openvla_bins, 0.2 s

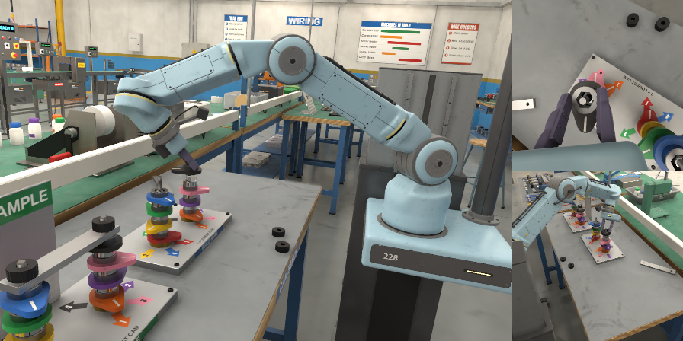R -148 -16 903, 52 69 50, 45 28 -85, 34. Camera 404, 6 -96 -27

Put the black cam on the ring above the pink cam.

128 131 129 128 128 126 86
